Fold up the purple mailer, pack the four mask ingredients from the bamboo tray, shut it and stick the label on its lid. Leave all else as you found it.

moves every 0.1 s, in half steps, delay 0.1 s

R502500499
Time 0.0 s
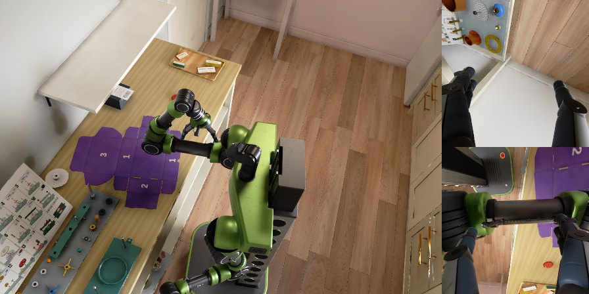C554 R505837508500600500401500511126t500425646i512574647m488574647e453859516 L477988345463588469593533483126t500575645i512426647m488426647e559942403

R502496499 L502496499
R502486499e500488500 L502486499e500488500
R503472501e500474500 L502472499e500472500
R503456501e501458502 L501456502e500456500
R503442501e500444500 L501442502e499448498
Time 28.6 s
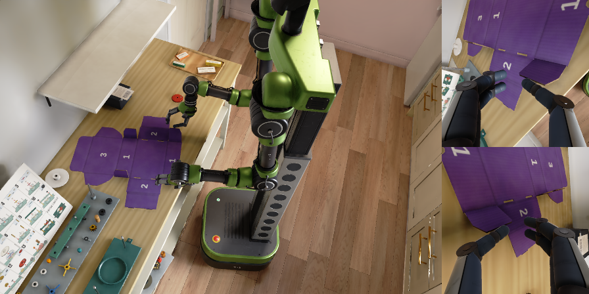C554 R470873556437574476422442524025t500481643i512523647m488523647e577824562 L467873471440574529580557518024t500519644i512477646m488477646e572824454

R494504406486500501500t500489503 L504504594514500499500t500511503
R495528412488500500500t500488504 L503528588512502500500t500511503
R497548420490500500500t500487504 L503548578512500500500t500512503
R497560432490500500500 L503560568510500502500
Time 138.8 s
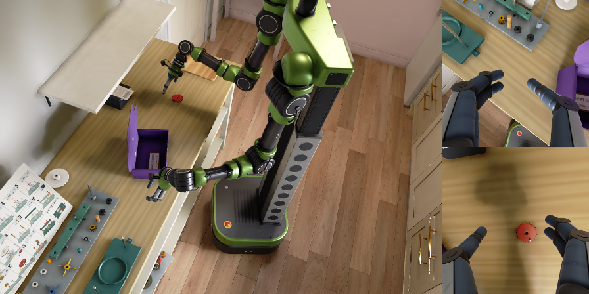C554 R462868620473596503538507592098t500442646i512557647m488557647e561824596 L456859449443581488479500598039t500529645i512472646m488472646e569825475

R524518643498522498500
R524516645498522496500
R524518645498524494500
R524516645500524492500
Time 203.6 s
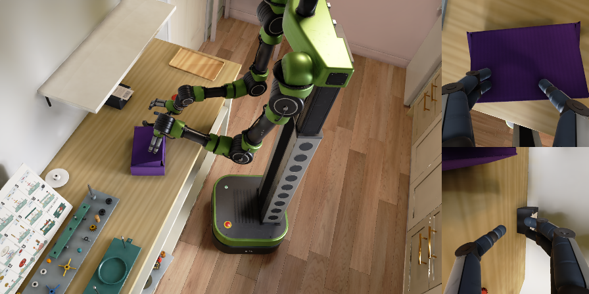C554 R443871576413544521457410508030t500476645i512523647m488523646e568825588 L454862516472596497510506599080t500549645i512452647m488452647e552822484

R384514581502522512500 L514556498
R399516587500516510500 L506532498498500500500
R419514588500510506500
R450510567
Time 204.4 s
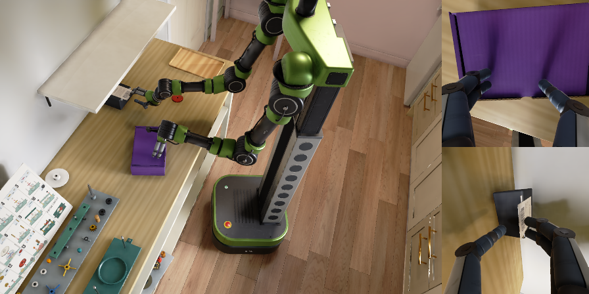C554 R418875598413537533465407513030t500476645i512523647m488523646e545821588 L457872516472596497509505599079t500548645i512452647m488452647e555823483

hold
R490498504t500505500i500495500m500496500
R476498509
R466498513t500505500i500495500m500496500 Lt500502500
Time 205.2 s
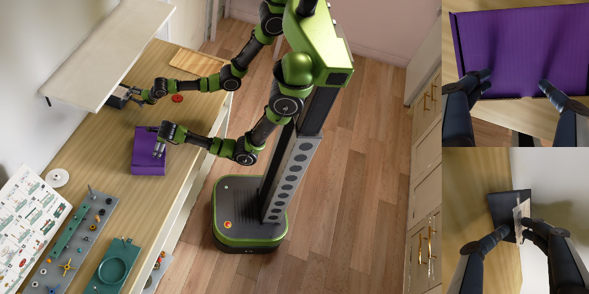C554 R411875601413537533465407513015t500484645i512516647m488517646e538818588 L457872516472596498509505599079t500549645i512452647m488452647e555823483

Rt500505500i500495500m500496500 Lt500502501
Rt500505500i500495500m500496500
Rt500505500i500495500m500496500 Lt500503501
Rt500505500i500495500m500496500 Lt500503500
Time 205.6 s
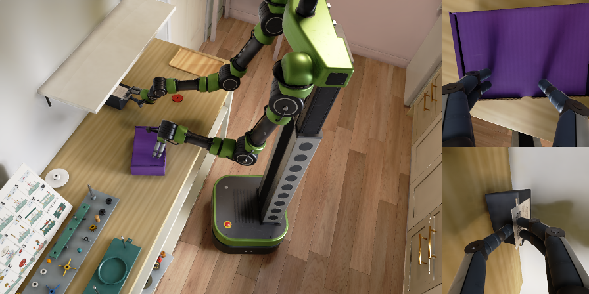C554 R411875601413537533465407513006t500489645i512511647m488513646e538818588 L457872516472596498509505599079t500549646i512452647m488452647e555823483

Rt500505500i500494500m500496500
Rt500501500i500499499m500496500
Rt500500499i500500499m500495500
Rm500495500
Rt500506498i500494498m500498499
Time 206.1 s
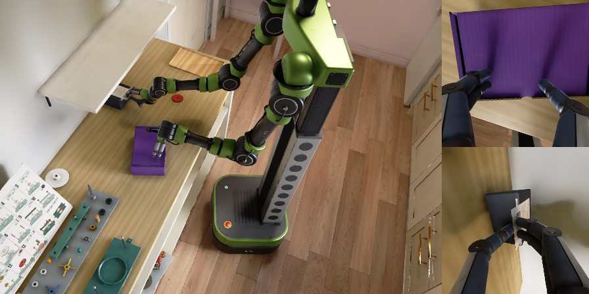C554 R411875601413537533465407513000t500491646i512509647m488508647e538818588 L457872516472596498509505599080t500549646i512452647m488452647e555823483

R500492500500500498500t500510496i500491497m500496497 L502494498504500496500t500492500i500508500m500508500
R498480502498500494500t500514494i500489496m500493496 L498470496514498490500t500488500i500511500m500512500
R496468502496500492500 L486450492526496485500i500511500m500512500
R496460504494500490500t500511495 L466438487535494483500t500488500i500512500m500512500
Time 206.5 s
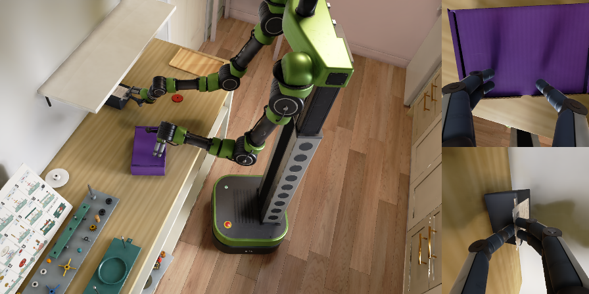C554 R411873601414539533463408514000t500494645i512508647m488508646e537818588 L456869516476597504509498600061t500539646i512461647m488461647e553822483

R498446502496500490500i500489496m500492497 L451444479539494481500t500488500i500512500m500512500
R504420498t500509496 L435450472541494479500t500488500i500512500m500512500
R510410492 L425454468543494477500t500496499i500503499m500503499
R519420481500498500500m500492496 L419454466545494477500t500486496i500512497m500511497
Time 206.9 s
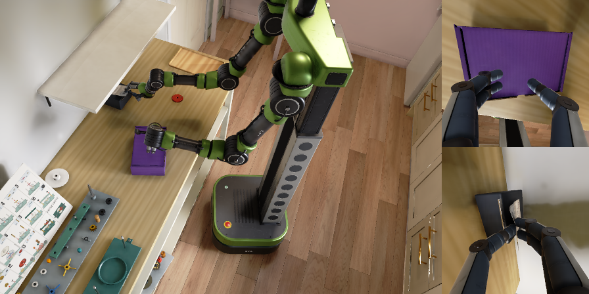C554 R410864601416544532459410516000t500495645i512507647m488508646e537818588 L449861514485596522504479598038t500528646i512472647m488472647e545819481

R529444463500494500500 L433462472539494481500t500497499i500502499m500502499
R542466441500490502500 L457474481t500487497i500510498m500510498
R556482420500486502500 Lt500503502i500499501m500500501
R567490404500482502500 Lt500496500i500504500m500503500
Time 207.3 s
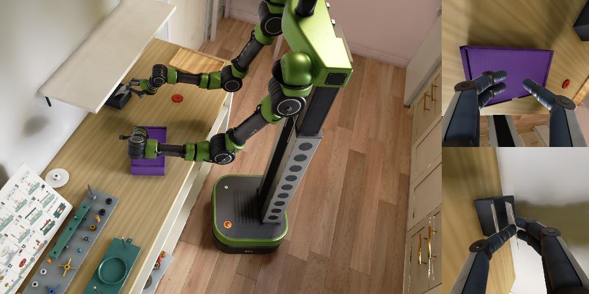C554 R415856594415544529459410514000t500495645i512507647m488508646e541819587 L438856510494591540498460592022t500519643i512479645m488479645e529812476

R573494396500482502500 Lt500506503i500497502m500497502
R575498392500480502500 Lt500504501i500498501
R573498390500482502500
R573500388500480502500
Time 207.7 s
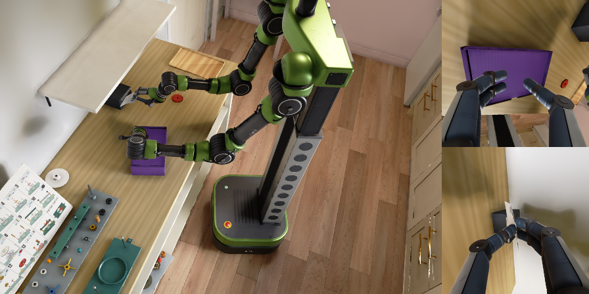C554 R426855577412543520458410510000t500495645i512507647m488508646e551822585 L438855510494591540498459591028t500523645i512478647m488477647e529812476

R571498388500480502500
R573498388500480502500
R573498390500480502500
R575498390500480502500
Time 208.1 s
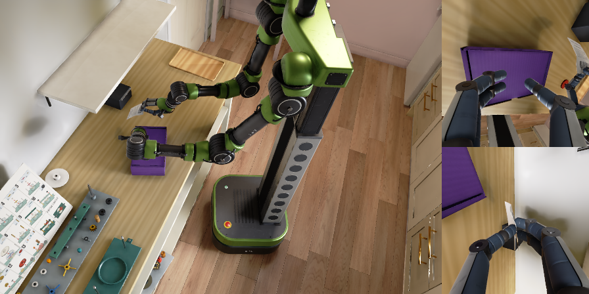C554 R438854559410542511458409505000t500495645i512507647m488508646e560824585 L438856509494591540498459591030t500524645i512477647m488477647e528812476

R575498390500480502500
R573498390500480502500t500508497i500489495
R569504394500482502500
R559512402500486502500
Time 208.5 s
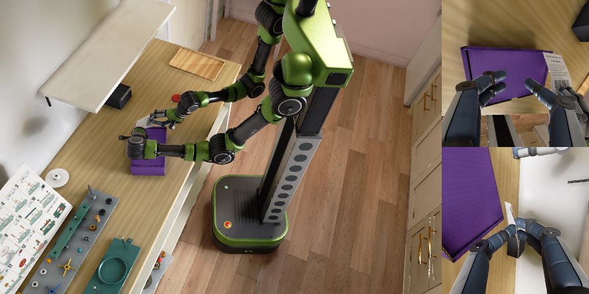C554 R449854541409541501459409501000t500494645i512507647m488508646e566825585 L438856510494591540498459591030t500524645i512477647m488477647e528812476

R547528405500490502500
R533548409500494500500
R520556425500496500500
R511552450
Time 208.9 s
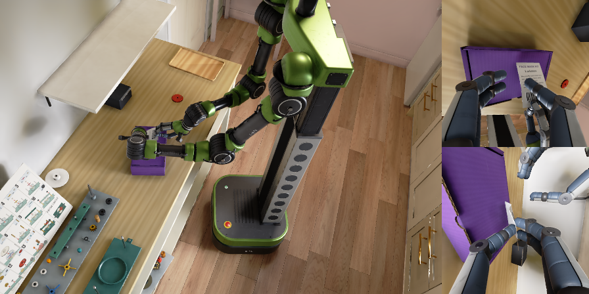C554 R457859525409540497460408498000t500494645i512507647m488508646e567825583 L438856510494591540498459591030t500524645i512477647m488477647e528812476

R507538478500498496500
R502530494500498488500
R500526500501498478500
R498524502501500470500
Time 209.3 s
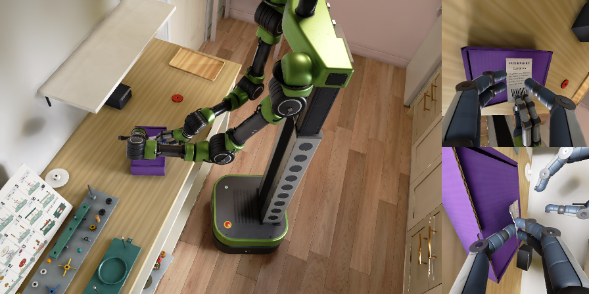C554 R457866520410543496457410498000t500494645i512507647m488508646e564824581 L438856509494591540498459591030t500524645i512477647m488477647e528812476

R498518502501500472500
hold
hold
hold
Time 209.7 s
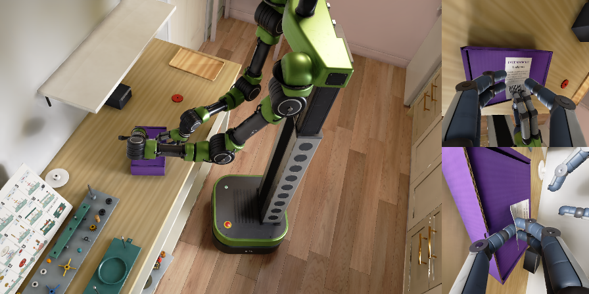C554 R457870521417555496445417497000t500494645i512507647m488508646e560823578 L438856509494591540498459591030t500524645i512477647m488477647e528812476

R502500502
hold
hold
hold
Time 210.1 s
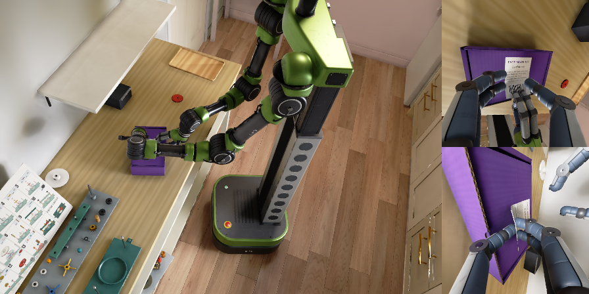C554 R457870521417556496445417497000t500494645i512507647m488508646e560823578 L438856509494591540498459591030t500524645i512477647m488477647e528812476

Rt500508497i500488494 L507510524
L513520548
L516530567
L518530571
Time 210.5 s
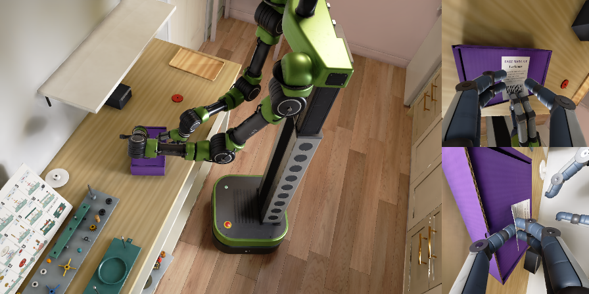C554 R457870521417556496445417497000t500494645i512506647m488507646e560823578 L439858513494591540498459591030t500524645i512477647m488477647e529812477

L516534563
L517540549
L515554532
L513562518
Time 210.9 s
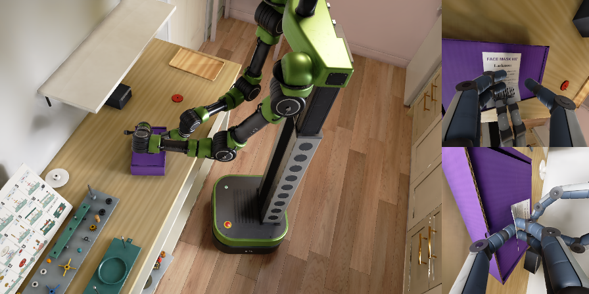C554 R457870521417555496445417497000t500494645i512506647m488508646e560823578 L441864523494591540498460591030t500524645i512477647m488477647e531813481

L510548510
L506528504
hold
hold
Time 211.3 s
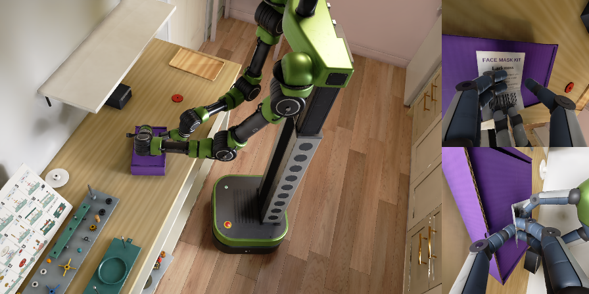C554 R457870521417556496445417497000t500494646i512506647m488507646e560823578 L442870524494591540498460591028t500524645i512478646m488480645e532813482

Li500498501m500496502
Li500497501
Rt500504498i500494497m500497499 Lm500495502
R500494500t500499500i500499500m500499500 Lm500494502
R500492502t500498500i500502500m500502500 Li500496502m500493503
R500490502t500497500i500503500m500503500 L502506504
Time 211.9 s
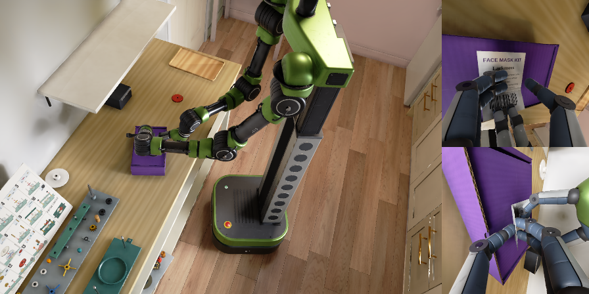C554 R457870521417556496445417497000t500493646i512507647m488507646e560823578 L442870524494591540498460592027t500524645i512479646m488480645e532813482

R506490502t500497500i500504500m500505500 Li500495502m500492503
R510490502t500492499i500508500m500509500 L500506502
R516492502t500492499i500507500m500506501 Li500495502m500492503
R520492503t500494498 L498506502m500491503
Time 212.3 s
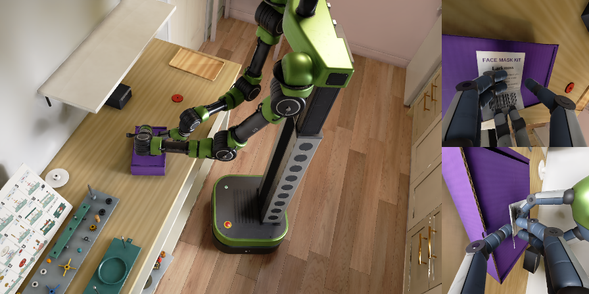C554 R457868521417555496445417497012t500483647i512512647m488513646e560824578 L442870524494591540498460592028t500524645i512478646m488479646e531813482

R522492503
R520494503500502498500t500501497 Li500494502m500490503
Rt500503498 Li500494502
R512498500t500504498 Li500493502m500489502
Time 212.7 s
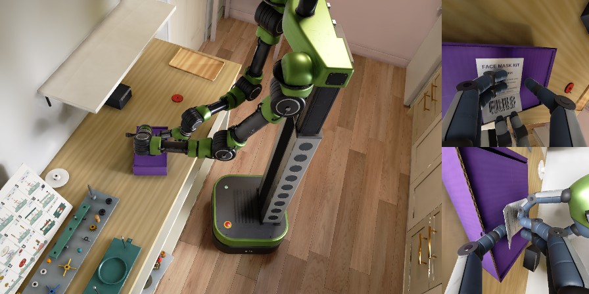C554 R459868521417555497445417497021t500478646i512516647m488516647e562824579 L442870525494591540498460591028t500524645i512478646m488479646e531813482

R510496498t500505498
R512496498t500506498 Lm500488502
Rt500506498 Lm500488503
R512496500t500506499 L502508500i500492502m500488503
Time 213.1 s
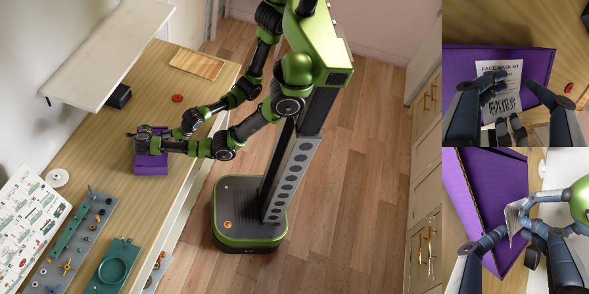C554 R460868521417556497444417498019t500480645i512516647m488516647e562824579 L442870525494591540498460591028t500524645i512478646m488478646e531813482

R512496500t500506499 Lm500488503
R512496500
R512496500t500505498 Lm500487503
R512496500t500505498 Li500491502
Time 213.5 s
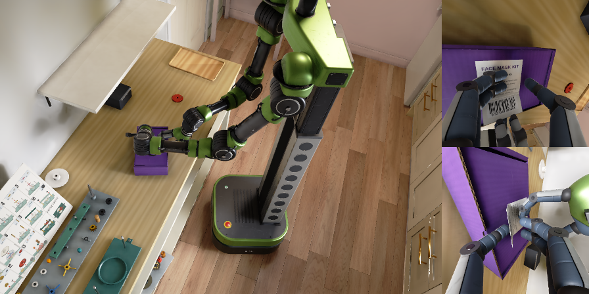C554 R460868521417556497444417498016t500482646i512516647m488516647e562824579 L442870525494591540498460591028t500524645i512478646m488478646e531813482

R512496500
hold
Lm500486503
Rt500498501
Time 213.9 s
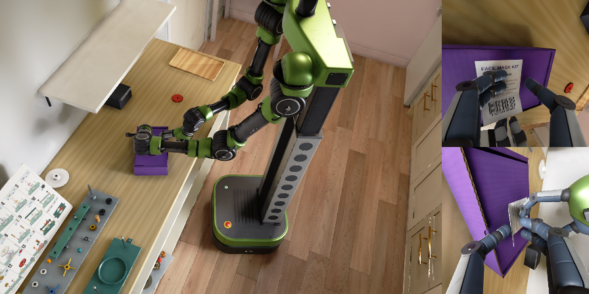C554 R462867521417556497444417498013t500486644i512516647m488516647e563824580 L442870525494591540498460591029t500524645i512478646m488478646e531813482

Li500491502
hold
Rt500498501
hold
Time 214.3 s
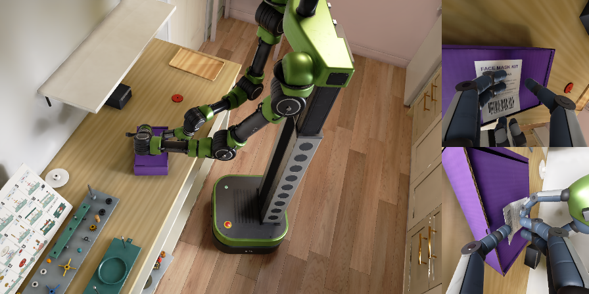C554 R462867521417556497444417498014t500484645i512516647m488516647e563824580 L442870525494591540498459591029t500524645i512477646m488478646e531813482

R518498501500496500500 L506504498500498500500
R548496503500492500500t500499500 L512492496500496500500
R570504506500488500500 L512484496500494500500m500486503
R570516508500488500500 L502482496i500493502m500487503
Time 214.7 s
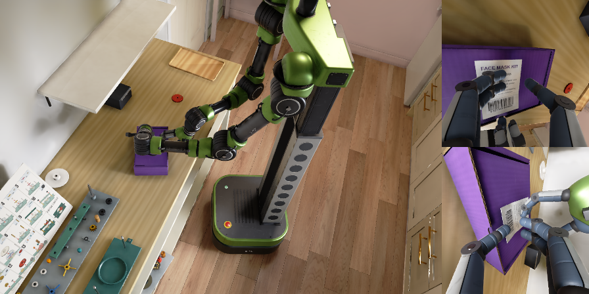C554 R464867521417556495444417497016t500483646i512516647m488516647e565824581 L442869525493591540498459591031t500524645i512476647m488476647e531813482

R558540508500486498500 L488488496m500491502
R546570507500486498500 L476496497i500505499m500496501
R528582507500486498500 L474512497i500507498m500501500
R504578504500490498500 L478528499i500507498m500504499
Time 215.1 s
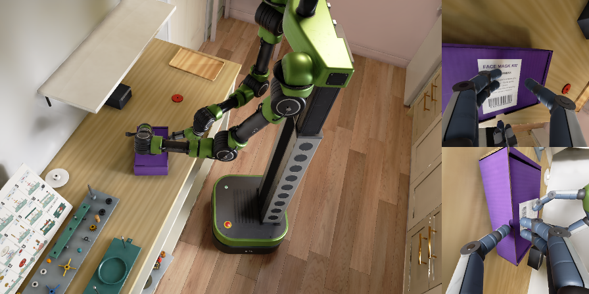C554 R475874522419557489444418492016t500483646i512516647m488516647e573825588 L440868524493591540496459591038t500524645i512471648m488466649e530813481

R488552502 L488534500i500504499m500505499
Lm500502500
L512522502m500498502
R498504502 L532518505
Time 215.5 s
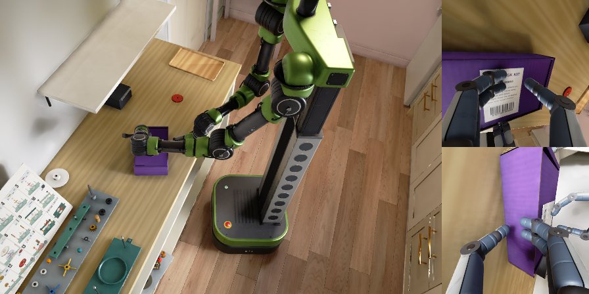C554 R474882522419557486444418490016t500483646i512516647m488516647e572825587 L438870524493591540496460591028t500524645i512479646m488478645e527811481

L550516509
L566516510i500495501m500492503
Rm500502500 L572514508i500494502m500490504
L574514506i500492503m500488504
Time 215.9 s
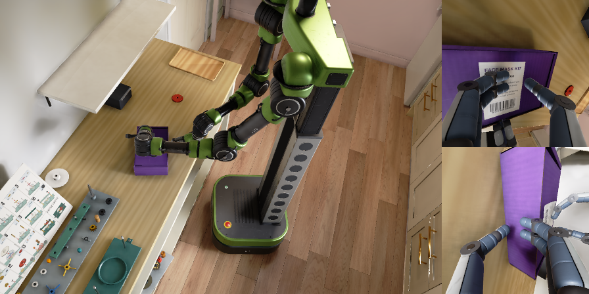C554 R474883523419557486443418490015t500483646i512516647m488514646e572825587 L442871524492591540496460592025t500524645i512482645m488483645e533814481

L574514506i500492503m500487504
L572514506i500491503m500486504
L562514506i500490503m500485504
Lm500484504
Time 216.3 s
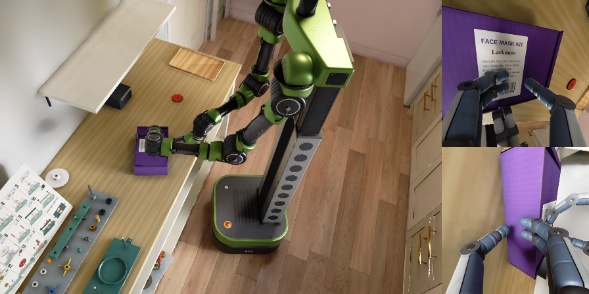C554 R474883523419557486444418490016t500483646i512516647m488516646e572825587 L453871525491591540496460591025t500524645i512481645m488482645e544819481

Rm500501501 L526514503i500489503m500483504
Li500489503m500483504
Li500489503m500482504
Rm500502501 Li500489503m500482504
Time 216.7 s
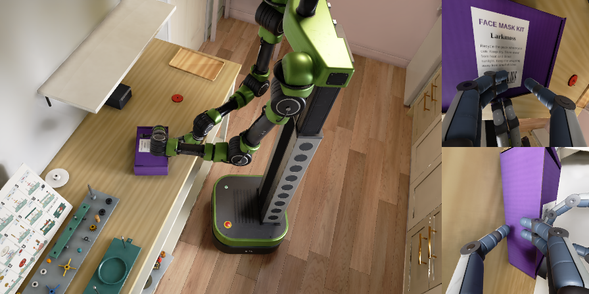C554 R474883523419557486444418490016t500483646i512516647m488515646e571825587 L457871525492591540496460591027t500524645i512479646m488481646e548821481

Li500488503m500481504
Lm500481504
Li500488503m500481504
Li500488503m500480504
Li500487503
R510494502t500493500i500507500m500510500 L508502498500500504500m500480504
R528484507m500511500 L508470498496498512500m500479504
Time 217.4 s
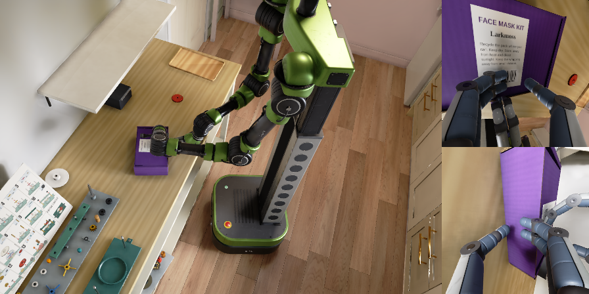C554 R474883523419557486444418490016t500483646i512516647m488516647e571825587 L457871526492591540496460591028t500524645i512478646m488479646e548821481

R539474521m500512500 L508448490491496520500i500487503
R533464545t500498500m500504500 L507438478491496524500
R516456572m500499500 L505446454489496526500i500506499m500502499
R497448600m500497500 L500462424489498528500i500510497m500514497
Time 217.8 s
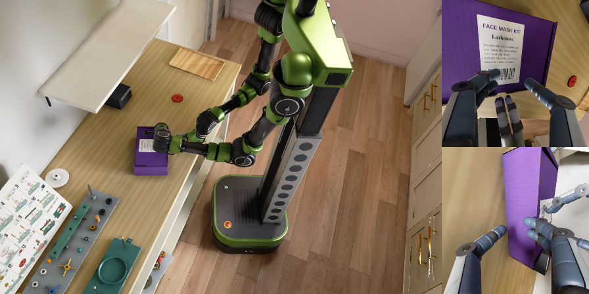C554 R478880525419558486443418490031t500476646i512522647m488526647e576825591 L457865524484592537498463593044t500524645i512466649m488460650e553822481

R487442618m500497500 L495474396487496532500i500510497m500516497
R482440628 L494482378485496536500
R482440630 L492484370483496538500m500506499
R482440630 L494484366483496538500
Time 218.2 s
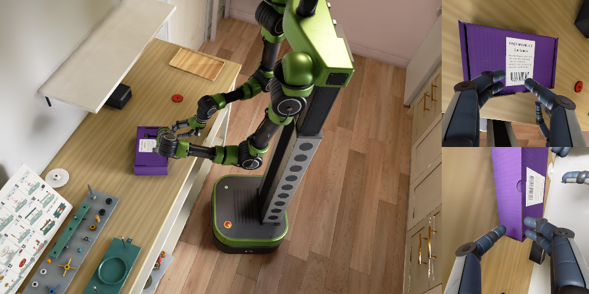C554 R477871543420558485443418490030t500476646i512523647m488523647e584824596 L456859510468590530502469595032t500524645i512476646m488474647e560824479

R487448610 L494482366483494538500
R492464572 L494482366483494538500
L495486384485494532500
L496490424
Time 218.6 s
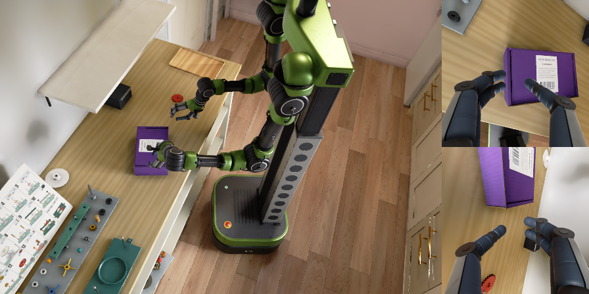C554 R474862562420558485443418490030t500476646i512523647m488523647e591823595 L454856485447582520505479598030t500524645i512476646m488477647e567825476

L499496464494498510500
L500498490
hold
L502498502500500500500
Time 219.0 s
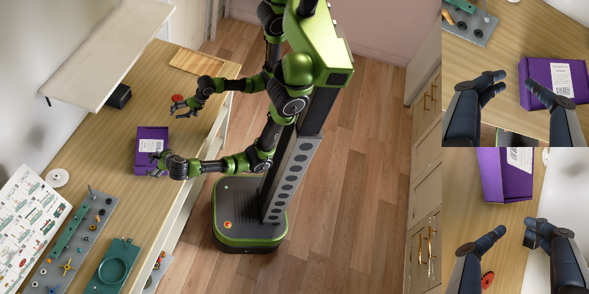C554 R474862562419557486443418490030t500476646i512523647m488523647e591823595 L454855478441579517505483598030t500524645i512476646m488477647e568825476

hold
hold
hold
hold
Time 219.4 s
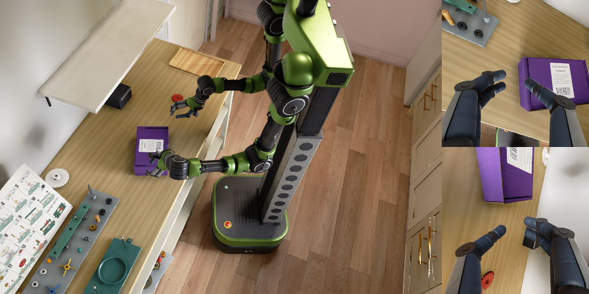C554 R474862562419557486444418490030t500476646i512523647m488523647e591823595 L454855478441579517505483598030t500524645i512476646m488477647e568825476

hold
hold
hold
hold
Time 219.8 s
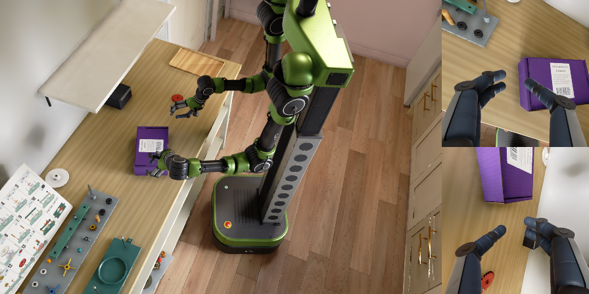C554 R474862562419557486443418490030t500476646i512523647m488523647e591823595 L454855478441579517505483598030t500524645i512476646m488477647e568825476

done
